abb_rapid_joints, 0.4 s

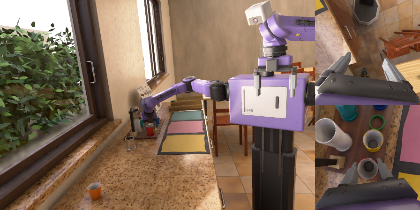R joints 81 122 86 106 -78 -108 -29, 192 -699 66, -28 -34 -90, -77 64 -1, 54. L joints 146 32 69 96 96 121 -163, 411 106 375, 0 0 -100, 0 100 0, 94. Torso joints 790. Base. Camera 1218 272 543, -74 -63 -23, -63 77 -10
T_ROB_R: MoveAbsJ [81.3,121.8,86.2,106.0,-78.0,-107.9,-28.8], vmax, fine, tool0;
T_ROB_R: g_MoveTo 54.1;
T_ROB_L: MoveAbsJ [146.5,32.1,69.1,96.5,95.6,121.0,-162.7], vmax, fine, tool0;
T_ROB_L: g_MoveTo 94.0;
Set_torso [790.0];
Set_base [0.0,0.0,0.0];

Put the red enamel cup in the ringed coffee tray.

T_ROB_R: MoveAbsJ [81.4,121.4,84.8,105.6,-79.2,-106.3,-29.0], vmax, fine, tool0;
T_ROB_R: g_MoveTo 50.4;
Set_base [0.1,0.0,0.0];
